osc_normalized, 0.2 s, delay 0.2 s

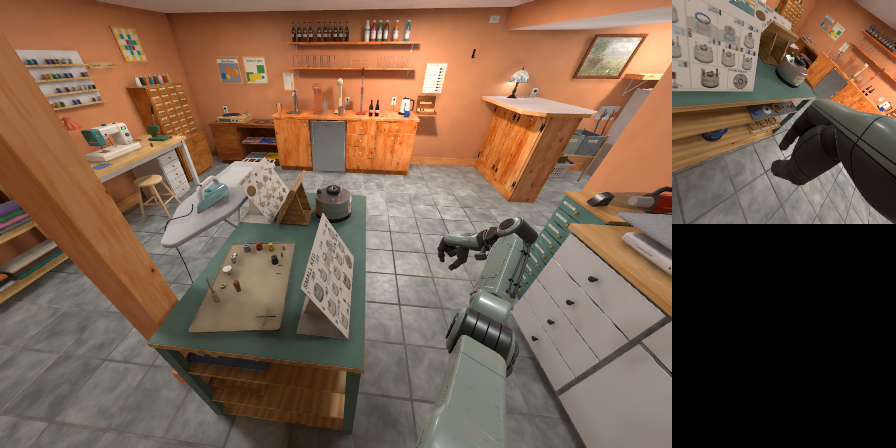R 749 356 220, 1 6 -100, 9 99 6, 9, tips 19 36 149, 21 77 150, 8 52 90, -13 48 80. Base. Head 57 36. Camera 78 74 830, 44 68 -59, 84 -54 0

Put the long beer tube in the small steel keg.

[0.003, -0.001, 0.001, 0.000, 0.000, 0.000, 0.85, 0.000, 0.000, 0.000, 0.000, 0.000, 0.000, 0.000, 0.000, 0.000, 0.000, 0.000, 0.000, -0.047, -0.001, 0.103, 0.000, 0.000]
